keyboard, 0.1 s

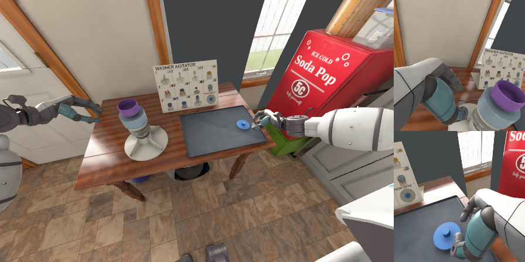R 344 602 550, -59 77 23, 37 1 93, 16, tips 24 33 133, 26 83 135, 9 54 93. L -434 401 411, 67 71 22, 31 0 -95, 40, tips 21 -28 153, 30 -88 154, 6 -88 154. Base. Head -17 51. Camera 1402, 0 78 63, 100 0 0

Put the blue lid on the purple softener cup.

R> a5 f2 w1 x1
